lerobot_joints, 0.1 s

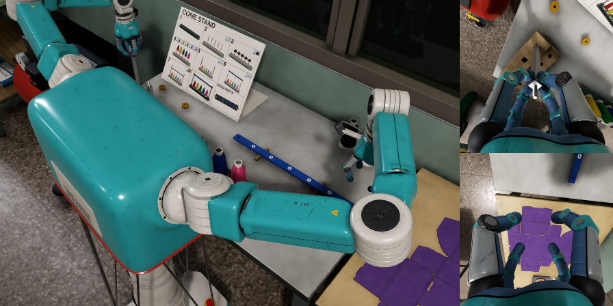R joints 81 86 -67 106 -75 94 -109, 419 -391 322, -1 0 -100, 85 -53 0, 57, tips 0 -36 123, 36 0 123, 0 35 123, -36 0 123. L joints 58 107 -67 106 -76 76 6, 352 543 240, 0 0 -100, 99 -12 0, 10, tips 0 10 123, 12 0 124, 0 -13 124, -11 0 124. Torso joints 502. Base. Camera -267 -693 1116, 45 52 -72, 75 -66 -1
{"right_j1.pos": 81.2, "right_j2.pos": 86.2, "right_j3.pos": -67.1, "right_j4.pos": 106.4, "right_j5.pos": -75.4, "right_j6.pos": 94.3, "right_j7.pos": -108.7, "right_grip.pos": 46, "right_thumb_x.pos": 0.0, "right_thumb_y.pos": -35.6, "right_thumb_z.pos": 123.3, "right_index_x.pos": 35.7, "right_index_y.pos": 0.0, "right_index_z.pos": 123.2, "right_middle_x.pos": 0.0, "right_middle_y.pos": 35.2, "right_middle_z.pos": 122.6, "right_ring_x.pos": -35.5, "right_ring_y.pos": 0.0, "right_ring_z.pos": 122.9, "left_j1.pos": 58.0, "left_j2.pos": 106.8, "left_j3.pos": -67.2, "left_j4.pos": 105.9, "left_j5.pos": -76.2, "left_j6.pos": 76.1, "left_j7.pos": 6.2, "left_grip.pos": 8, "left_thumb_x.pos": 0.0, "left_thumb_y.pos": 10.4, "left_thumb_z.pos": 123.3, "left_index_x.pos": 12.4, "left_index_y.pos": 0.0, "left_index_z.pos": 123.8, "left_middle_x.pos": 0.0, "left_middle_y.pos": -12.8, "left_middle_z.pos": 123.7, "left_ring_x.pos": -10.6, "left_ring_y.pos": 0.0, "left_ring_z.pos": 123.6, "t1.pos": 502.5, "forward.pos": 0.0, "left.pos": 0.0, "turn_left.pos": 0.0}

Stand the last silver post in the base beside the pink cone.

{"right_j1.pos": 81.2, "right_j2.pos": 86.3, "right_j3.pos": -67.1, "right_j4.pos": 106.4, "right_j5.pos": -75.4, "right_j6.pos": 94.3, "right_j7.pos": -108.7, "right_grip.pos": 46, "right_thumb_x.pos": 0.0, "right_thumb_y.pos": -35.6, "right_thumb_z.pos": 123.4, "right_index_x.pos": 36.5, "right_index_y.pos": 0.0, "right_index_z.pos": 123.0, "right_middle_x.pos": 0.0, "right_middle_y.pos": 35.9, "right_middle_z.pos": 122.5, "right_ring_x.pos": -36.3, "right_ring_y.pos": 0.0, "right_ring_z.pos": 122.8, "left_j1.pos": 58.0, "left_j2.pos": 106.8, "left_j3.pos": -67.2, "left_j4.pos": 106.0, "left_j5.pos": -76.2, "left_j6.pos": 76.0, "left_j7.pos": 6.2, "left_grip.pos": 0, "left_thumb_x.pos": 0.0, "left_thumb_y.pos": -16.3, "left_thumb_z.pos": 101.3, "left_index_x.pos": -25.6, "left_index_y.pos": 0.0, "left_index_z.pos": 87.8, "left_middle_x.pos": 0.0, "left_middle_y.pos": 24.2, "left_middle_z.pos": 88.7, "left_ring_x.pos": 27.4, "left_ring_y.pos": 0.0, "left_ring_z.pos": 87.2, "t1.pos": 502.4, "forward.pos": -0.3, "left.pos": 0.0, "turn_left.pos": 0.0}
